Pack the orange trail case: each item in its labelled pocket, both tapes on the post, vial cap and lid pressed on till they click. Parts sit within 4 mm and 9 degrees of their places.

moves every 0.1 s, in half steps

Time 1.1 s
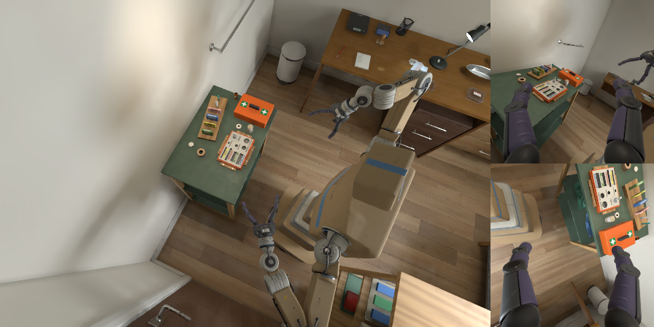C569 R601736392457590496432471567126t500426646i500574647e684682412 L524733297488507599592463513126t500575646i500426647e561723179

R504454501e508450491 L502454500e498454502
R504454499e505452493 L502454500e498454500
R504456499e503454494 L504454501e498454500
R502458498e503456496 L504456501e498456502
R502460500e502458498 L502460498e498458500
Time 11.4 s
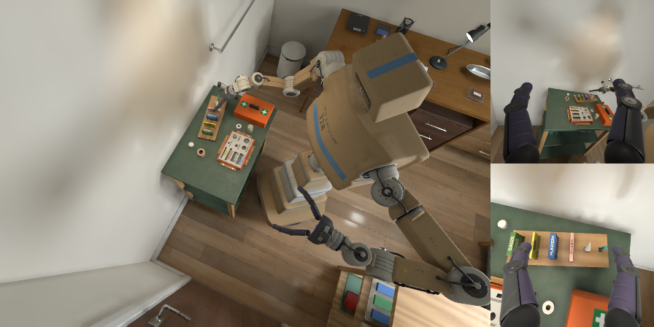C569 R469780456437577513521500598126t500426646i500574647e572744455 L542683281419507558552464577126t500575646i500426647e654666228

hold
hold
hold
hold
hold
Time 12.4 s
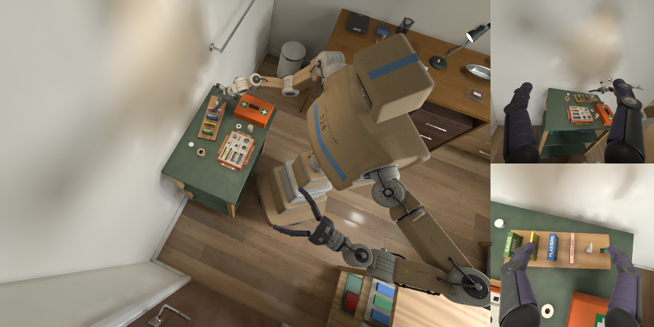C569 R467783457439578513521500598113t500435646i500564647e570743455 L542683281419507558552463577126t500575646i500426647e654666228

R478544508499502496500t500509499i500490499
R484546509499500496500t500507500i500489500
R489546506499500496500t500505500i500489500
R493542503499500496500t500505500i500488500
R498536502499500496500t500506500i500489500
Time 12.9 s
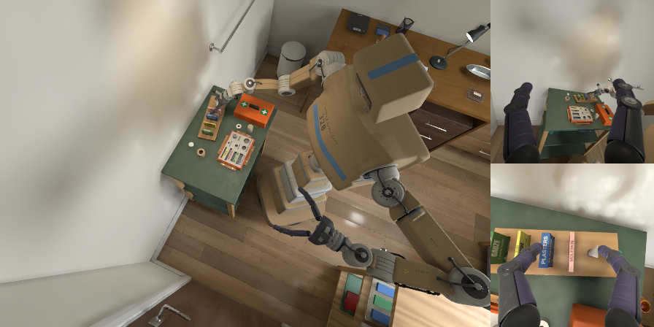C569 R463795458442581513521500598087t500445646i500548647e564741454 L542683281419507558552463577126t500575646i500426647e654666228

R500522500t500507500i500489500
Rt500508500i500488500
Rt500508500i500488500
Rt500508500i500488500
Rt500508500i500488500
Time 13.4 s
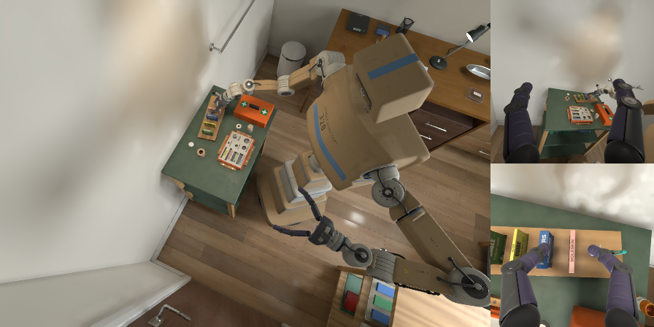C569 R463797458443581512521500598058t500457646i500532647e564741453 L542683281419507558553463577126t500575646i500426647e654666228

Rt500508500i500488500
R504496503t500512500i500487500
R504494503t500512500i500494500
Rt500512500i500494500
Rt500512500
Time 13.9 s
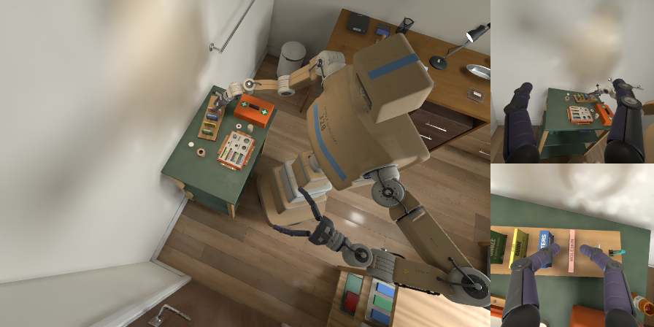C569 R463797458443581512521500598029t500473646i500519647e564741453 L542683281419507558553463577126t500575646i500426647e654666228

Rt500502499i500495498
Rt500508497i500485495
Rt500503499i500495499
R500504500t500510498i500490497
R498516502500502500500t500500502i500508503
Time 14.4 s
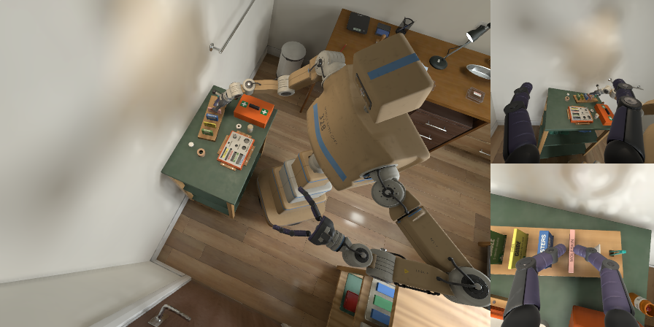C569 R463798458443581513522500598008t500483644i500508644e564741453 L542683281419507558553463577126t500575646i500426647e654666228

R498522502t500499501i500503501
R500522502t500499502i500508503
R502520500
R502520500i500504501
R502514500
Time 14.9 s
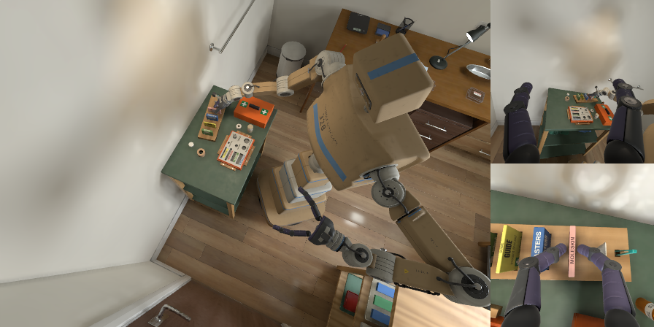C569 R462804458443581513522500597017t500483646i500516647e562741452 L542683281419507558553463577126t500575646i500426647e654666228

hold
hold
hold
R504502503t500506500i500494500
R502504502
R502502500t500506500
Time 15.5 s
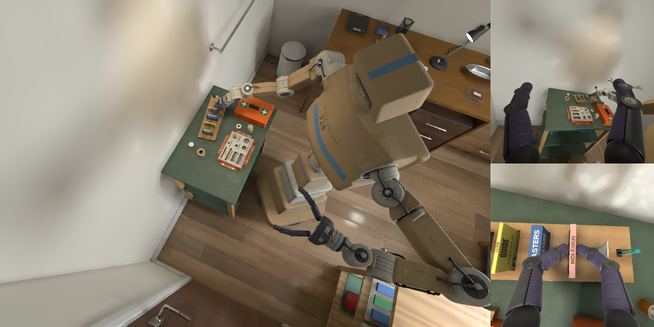C569 R462805458443581513522500598008t500488646i500513647e562741452 L542683281419507558553463577126t500575646i500426647e654666228

Rt500506500i500494500e497496506
Rt500503499i500496499
Rt500505497i500491496
Rt500508495i500486493
Ri500486493
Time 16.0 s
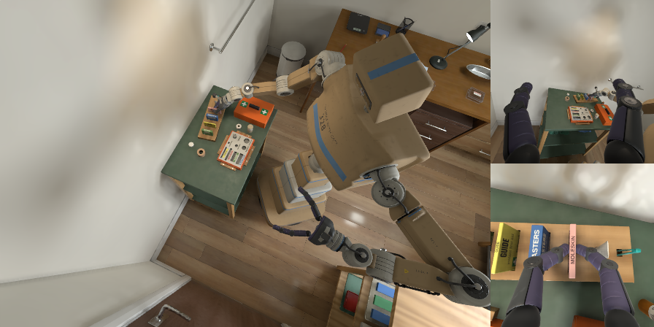C569 R462805458443581513522500597005t500489646i500511647e562740453 L542683281419507558553463577126t500575646i500426647e654666228

R502492500t500510496
R502484500
R502474502
R502464500t500509496
R502454500500492502500
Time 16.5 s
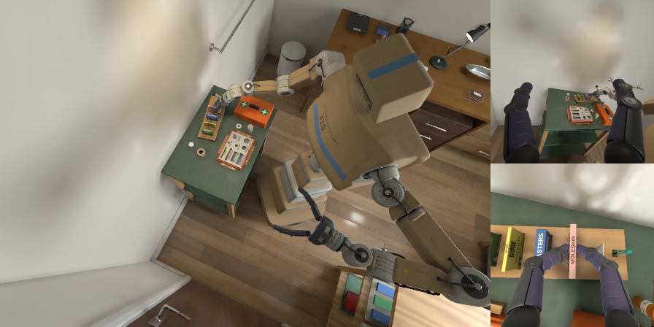C569 R462800458443581513522500598005t500490646i500511646e563741453 L542683281419507558553463577126t500575646i500426647e654666228

R503446496500482502500
R506438489500472502500
R510438477498466502500
R517454462498462502500e501498504
R522472445498460502500
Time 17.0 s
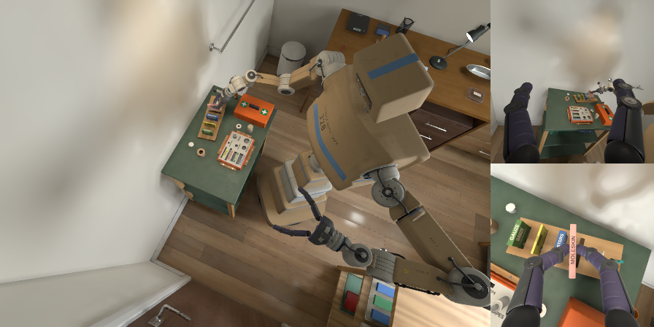C569 R465787451440580496495501600005t500490646i500511646e565741455 L542683281419507558553463577126t500575646i500426647e654666228

R525490427498460502500
R527502415498460502500
R530506408498458502500
R532506408498460502500
R531504406498460502500
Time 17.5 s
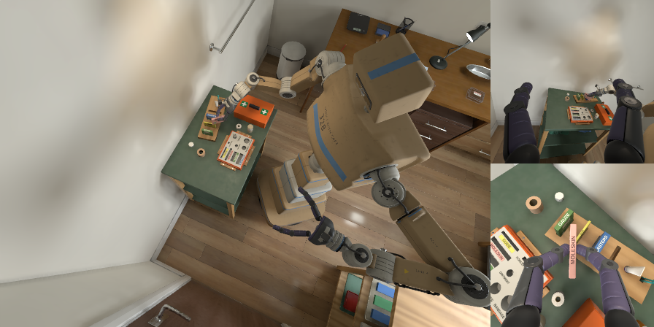C569 R472788429444579475461501592005t500490646i500511646e567743452 L542683281419507558553463577126t500575646i500426647e654666228

R531506406498460502500
R530506408497460504500
R530506410497460504500e490500488
R530506408498460502500
R531508406498462502500
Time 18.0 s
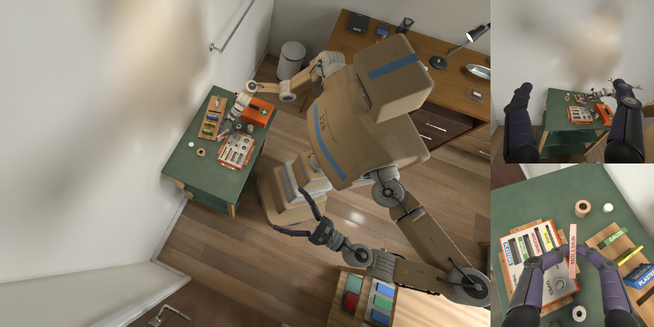C569 R480790404454577456431501573005t500490646i500511646e566744448 L542683281419507558552463577126t500575646i500426647e654666228

R533514404498460502500
R528520409498460502500
R522526433500462502500
R516530454498464502500
R508526479498472502500
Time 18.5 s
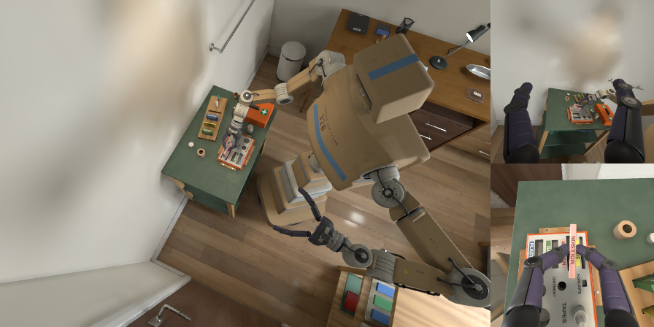C569 R486796385470576442411500546005t500490646i500511646e560742442 L542683280419507558552463577126t500575646i500426647e654666228

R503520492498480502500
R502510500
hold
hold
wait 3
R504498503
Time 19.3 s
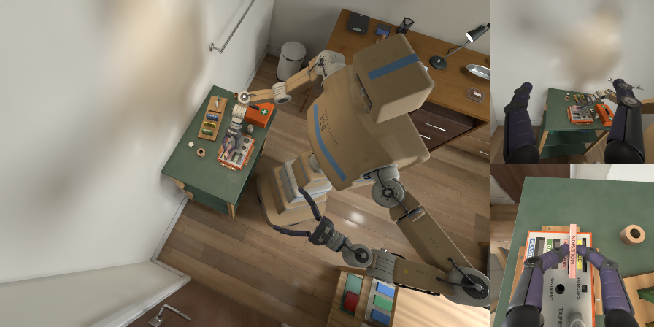C569 R486799384473575440409500541005t500490646i500511646e557741441 L542683281419507558553463577126t500575646i500426647e654666228

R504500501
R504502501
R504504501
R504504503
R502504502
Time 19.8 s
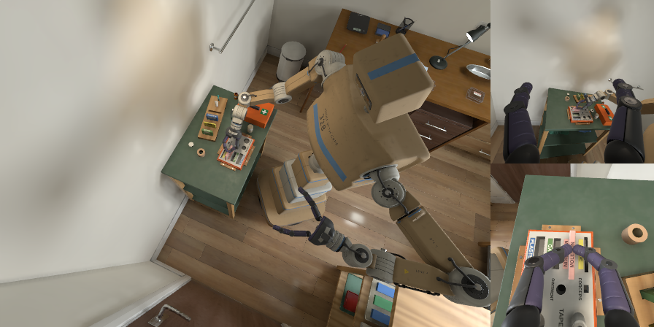C569 R487800384473575440409500541000t500494644i500506644e557741441 L542683281419507558553463577126t500575646i500426647e654666228

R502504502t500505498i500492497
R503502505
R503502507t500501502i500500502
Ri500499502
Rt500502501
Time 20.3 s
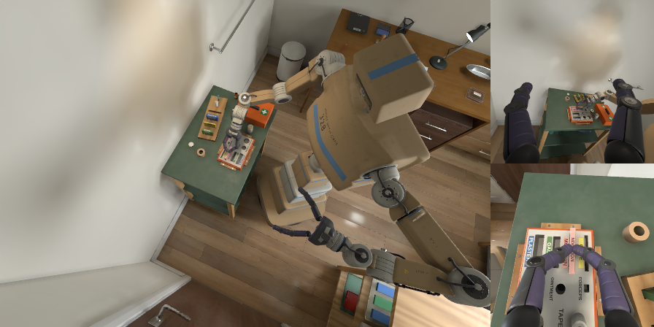C569 R487801385473575440409500541000t500493646i500507646e558741442 L542683281419507558553463577126t500575646i500426647e654666228

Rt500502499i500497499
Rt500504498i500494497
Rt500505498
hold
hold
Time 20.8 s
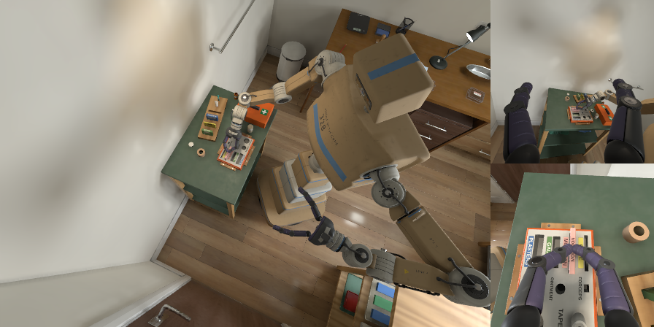C569 R487801385473575440409500541000t500494646i500507646e558741442 L542683281419507558553463577126t500575646i500426647e654666228

hold
Ri500494498
R502496502t500502498i500496498
R502492502t500496499i500502499
R501486504500504500500t500487500i500511500
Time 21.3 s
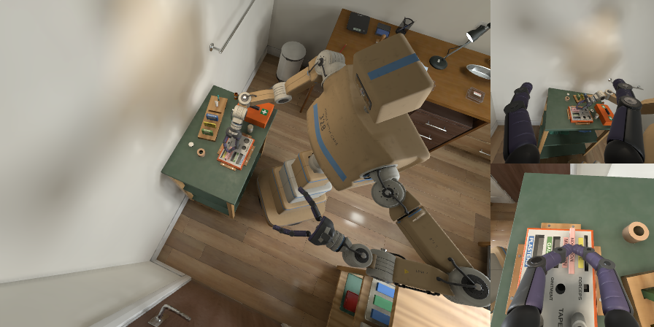C569 R487801385473575440409500541000t500493646i500507646e558741442 L542683281419507558553463577126t500575646i500426647e654666228

R501480508500516500500t500485500i500515500
R494476521500528498500
R481478549500540498500i500507500
R470480576501548496500i500502500
R463486593501554496500
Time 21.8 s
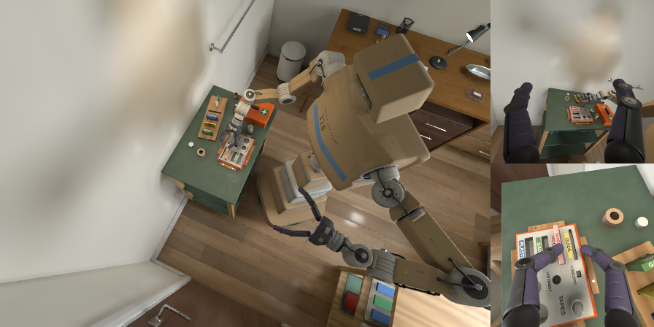C569 R482796394460576450423501564026t500478646i500521646e564744444 L543683280419507559553463577126t500575646i500426647e654666228

R461490597503556496500
R459492596502558498500
R459494596502558498500
R458494598503560496500
R458492598503558496500
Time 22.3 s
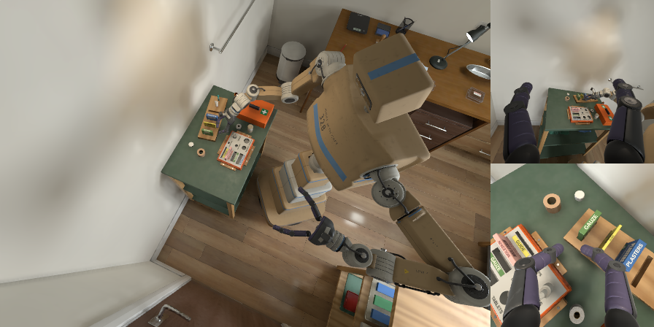C569 R471795419443579476463502593026t500478646i500521646e568746446 L542683281419507558553463577126t500575646i500426647e654666228

R456492598503558496500
R459496594505556497500
R462502587505554497500e468484509
R470510568504548499500e468482507
R480512543502540498500e474486499
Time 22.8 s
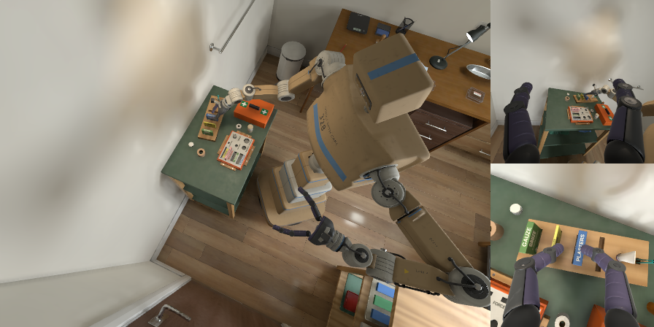C569 R461795442441581505510501600026t500478646i500521646e562743447 L542683281419507558552463577126t500575646i500426647e654666228

R493510519502526500500
R499506506502512500500
R502500502502504500500
R502498500
hold
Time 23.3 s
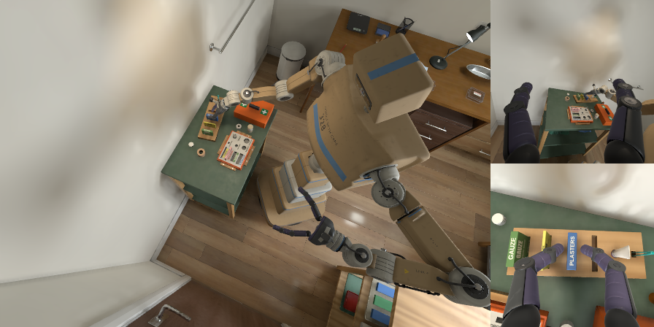C569 R460797444443581513522500598026t500478646i500521646e560742446 L542683281419507558553463577126t500575646i500426647e654666228

R502502500
R502512500
R500522502
R500522502
R502518502
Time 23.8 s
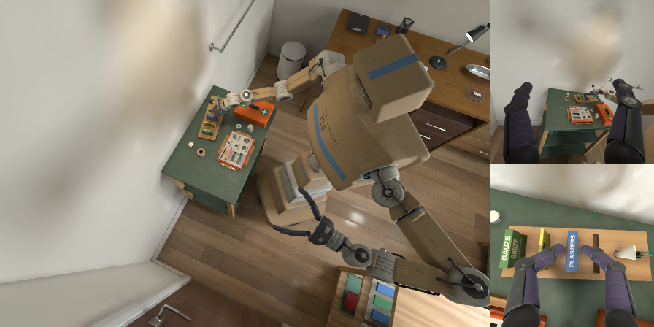C569 R459801444443581513522500598026t500478646i500521646e560742445 L542683281419507558552463577126t500575646i500426647e654666228

R504516501
R502512500
hold
hold
hold
R502500502t500504500i500496500
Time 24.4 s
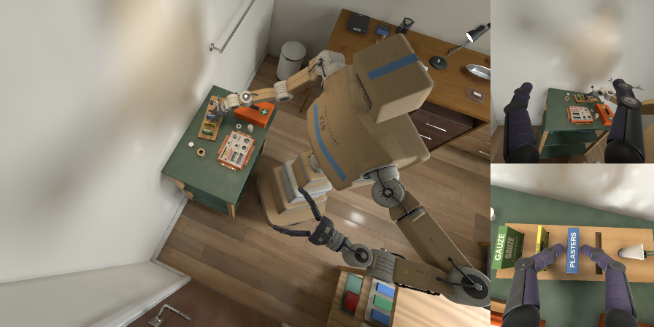C569 R459804444443581513522500598026t500478646i500521646e559741445 L542683281419507558553463577126t500575646i500426647e654666228

R502504502
Rt500504500i500496500
Rt500504500i500496500
Rt500504500i500496500
Rt500504500i500496500
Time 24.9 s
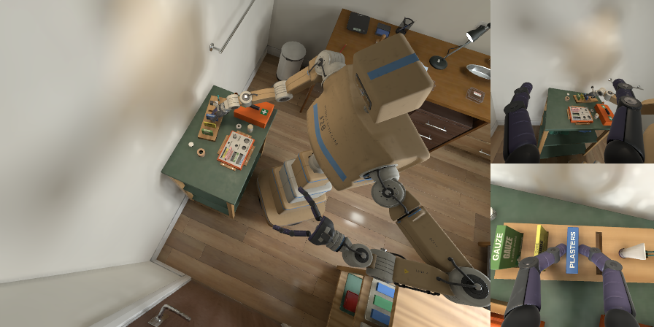C569 R459804444443581513522500598016t500484646i500516647e559741444 L542683281419507558553463577126t500575646i500426647e654666228

Rt500501500i500498499
Rt500503498i500493497
Rt500507497i500488495
R502496502
R502490502t500508497i500488496
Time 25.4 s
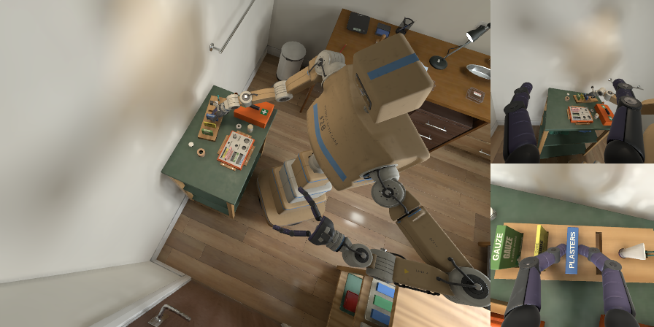C569 R459804444443581513522500598013t500485645i500515646e559741444 L542683281419507558553463577126t500575646i500426647e654666228

R502482502
R502474500i500489496
R502468500
R504464501500492500500
R504460499498482502500
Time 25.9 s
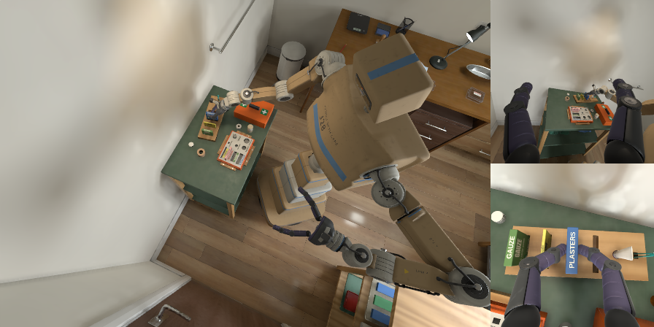C569 R460797444442581511518500598013t500485645i500514646e560742446 L542683281419507558553463577126t500575646i500426647e654666228

R510454490498472502500
R518452479498466502500e515506509
R526456466500462502500
R535462453497460504500
R546476437497460504500
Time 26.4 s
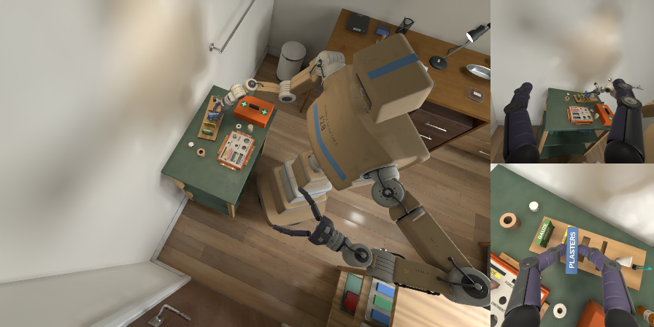C569 R466787435440579491487501599013t500485645i500514646e565744446 L542683281419507558553463577126t500575646i500426647e654666228

R552486424497460504500
R555496418498460502500e524512480
R558502415498460502500e522510481
R556506414498460502500e519508483
R558508413498460502500e517508485
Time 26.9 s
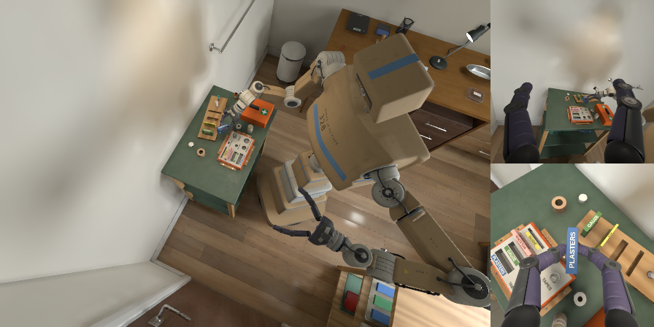C569 R480787414445578471454501589013t500485645i500514646e573748441 L542683281419507558553463577126t500575646i500426647e654666228

R553506416496460501500
R555506416496460501500
R555506416498458502500
R555506416498458502500
R555506416497460504500
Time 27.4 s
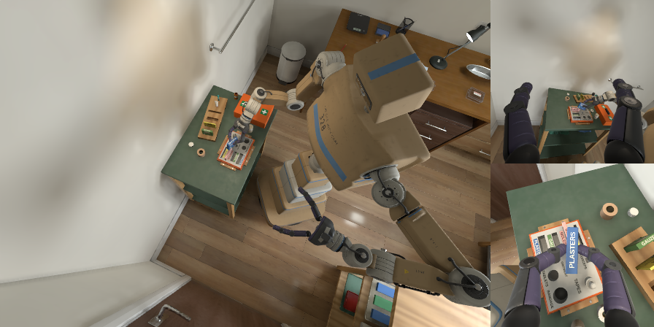C569 R494789391457576452426501567013t500485645i500514646e576749438 L542683281419507558553463577126t500575646i500426647e654666228

R553510420497460504500
R544520433498462502500
R533532451498464502500
R519536475498472502500
R507530493498482502500
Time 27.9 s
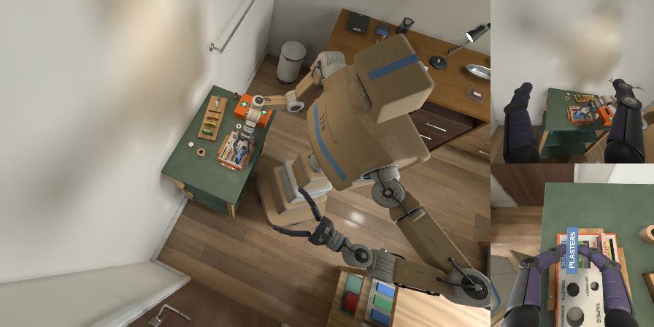C569 R503796377471575440410500543013t500485645i500514646e575749436 L542683280419507558552463577126t500575646i500426647e654666228

R502518500498490500500
hold
hold
hold
hold
R502502502
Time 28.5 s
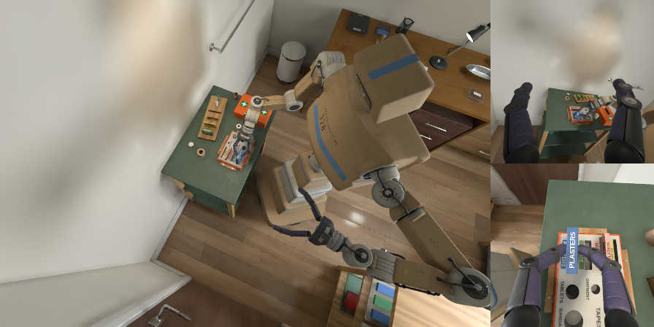C569 R503798377473575439408500540013t500485645i500514646e573749436 L542683280419507558553463577126t500575646i500426647e654666228

R502506502
R502508502
R502506502
R503504505
R503502507
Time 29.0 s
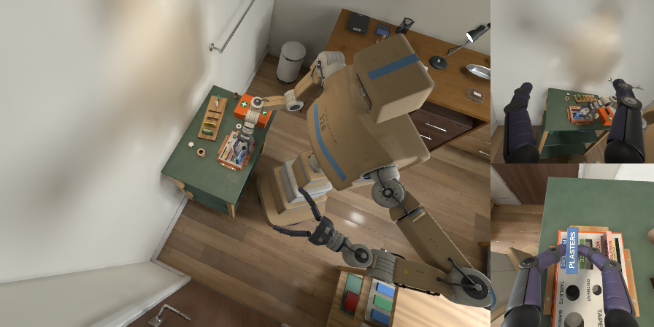C569 R503800378474575439408500540013t500485645i500514646e574749436 L542683280419507558553463577126t500575646i500426647e654666228

R503504507
R501508504
R502508500505500497500
R498506498509500495500
R499506496509500495500
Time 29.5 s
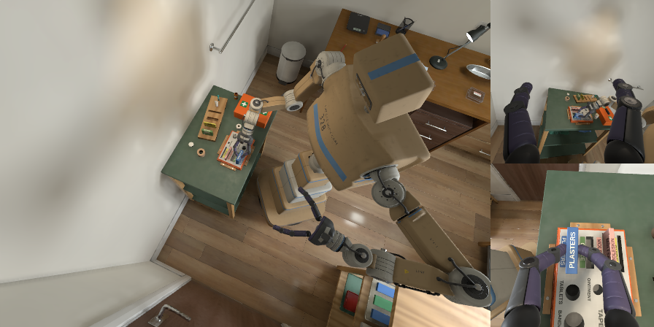C569 R503802377475577442408501540013t500485645i500514646e573749436 L542683281419507558552463577126t500575646i500426647e654666228

R498506498509500497500
R500506498509500497500
R500506498507500497500
R500506498
R500506502
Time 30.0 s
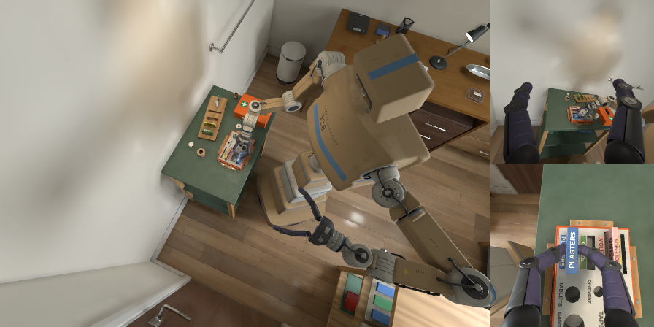C569 R502805377477581446408501540013t500485645i500514646e571748434 L542683280419507558552463577126t500575646i500426647e654666228

R502504502
hold
hold
hold
R502496502t500504498i500494498
R502494502t500499500i500499500
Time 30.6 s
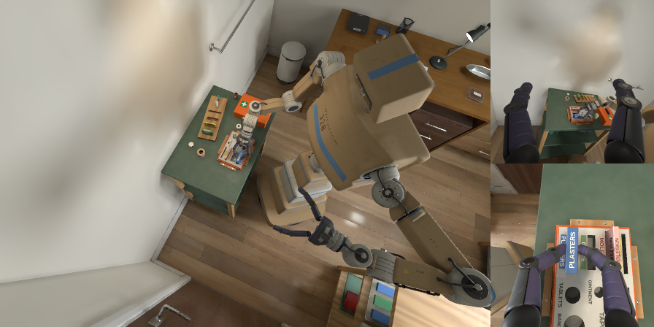C569 R503805377477581446408501540014t500484645i500515646e571748434 L542683280419507558553463577126t500575646i500426647e654666228

R502494502t500498500i500502500
R502494502t500497500i500503500
R502490502
R502482502t500499500
R502472502i500502500
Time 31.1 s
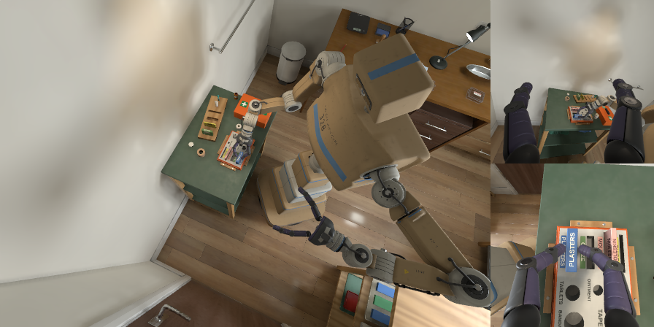C569 R503802377477581446409501540020t500481645i500518646e571748434 L542683281419507558553463577126t500575646i500426647e654666228

R500466502500502500500t500499500
R494466509500514500500
R486470520500528500500
R468476545500540500500
R449482568500546500500
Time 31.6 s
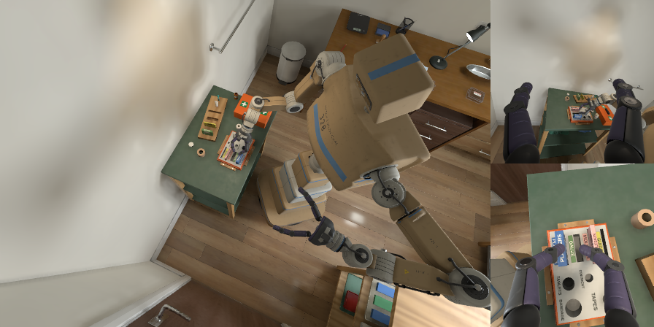C569 R497795383466581452419501559022t500480645i500519646e573749433 L543683280419507558553463577126t500575646i500426647e654666228

R435488584500552500500
R432492586500556500500
R432494586502558500500
R432494586502558502500
R430494587502558502500
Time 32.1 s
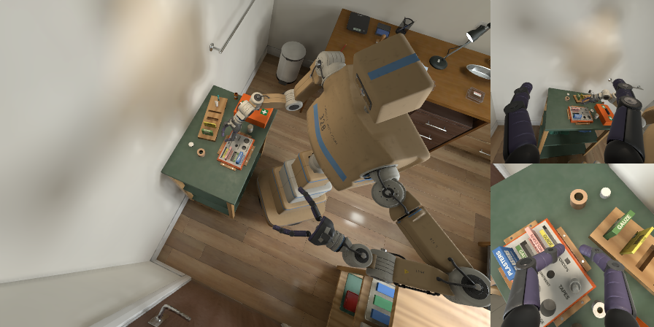C569 R479794405448581474457501590022t500480645i500519646e573749436 L542683280419507558553463577126t500575646i500426647e654666228

R428494589502558502500t500500501
R428494589502558502500
R430496585502556502500e450478518
R433500582502554500500e443472514
R441506573502550500500
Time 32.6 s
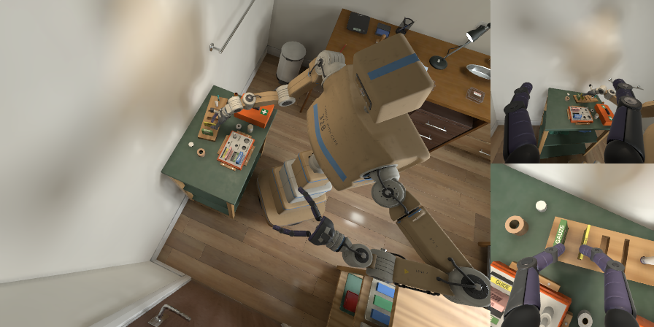C569 R461794426442581501504501600022t500480646i500519646e562744440 L542683281419507558552463577126t500575646i500426647e654666228

R463512546502540502500
R481514525502530502500
R496510510502518500500
hold
R502498502
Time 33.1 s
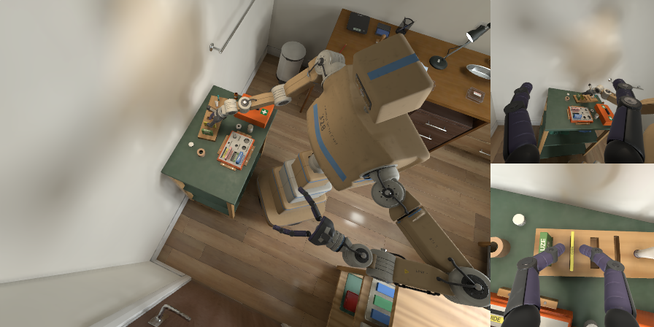C569 R457797431443581513522500598022t500480646i500519646e556741438 L542683281419507558553463577126t500575646i500426647e654666228

hold
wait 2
R502510502t500502499i500499500
R502522502t500506498i500494498
R502528500t500502499i500499500
R502526500t500504499i500495499
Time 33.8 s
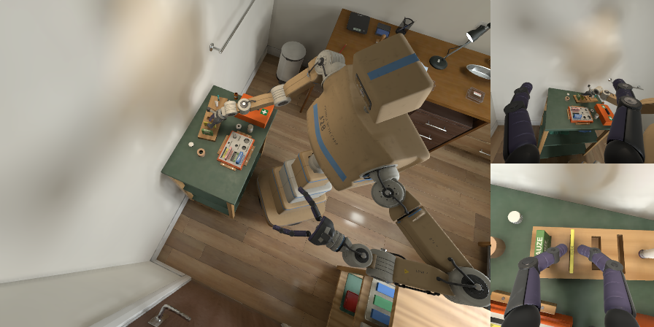C569 R456801431443581513522500598016t500484645i500516645e556741437 L542683281419507558552463577126t500575646i500426647e654666228

R502518500t500500501i500499501
Rt500501500i500498500
Rt500500501i500500501
Rt500502499i500497499
Rt500504501i500497501
R502500502i500497501
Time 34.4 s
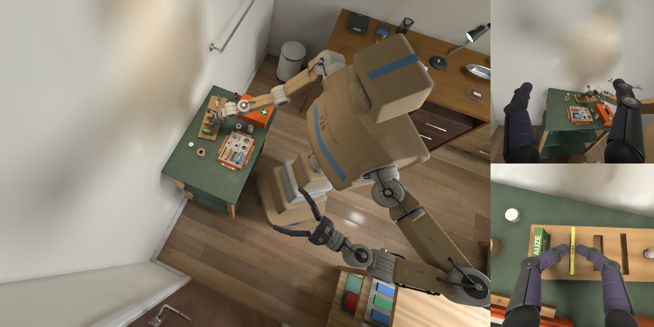C569 R457803431443581513522500598009t500487646i500513646e555740436 L542683281419507558553463577126t500575646i500426647e654666228

R502502502t500503501i500497501
R502502502t500505500i500495500
Rt500506500i500494500
Rt500503500i500497500
Rt500503498i500494497
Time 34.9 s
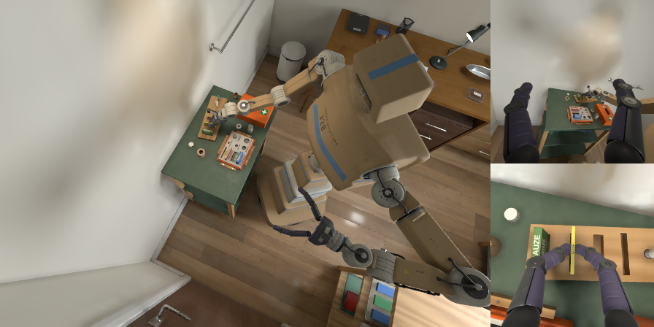C569 R457804431443581513522500598003t500491647i500510648e555740436 L542683281419507558553463577126t500575646i500426647e654666228

Rt500506496i500489494
Rt500509495i500486493
hold
R502496502
R502490502
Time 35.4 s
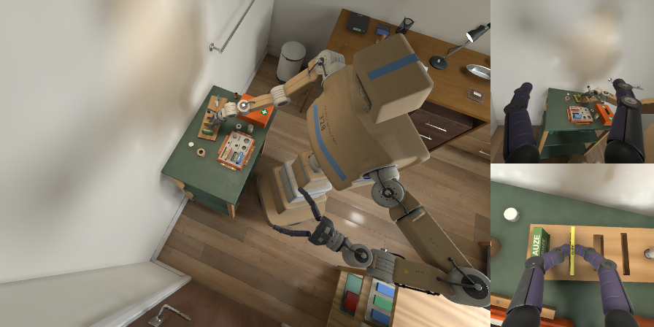C569 R456804431443581513522500598001t500491646i500509646e555740436 L542683281419507558553463577126t500575646i500426647e654666228

R502484502
R502474502
R504466503500498502500
R504454501500488502500
R505446497500476502500
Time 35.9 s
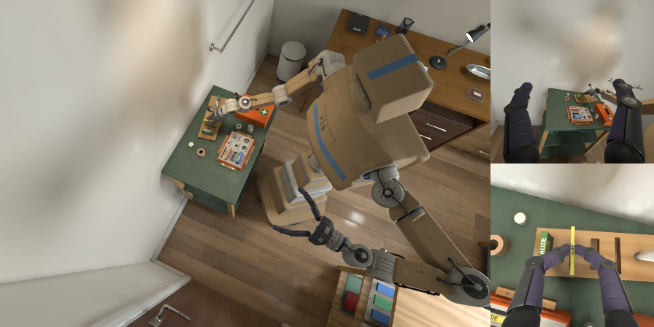C569 R457796431442581510517500599001t500491646i500509646e557741438 L542683281419507559553463577126t500575646i500426647e654666228

R508438489498460502500e517506519
R514440478497450504500
R525456464499444504500
R534478447499442504500
R541498428497442504500
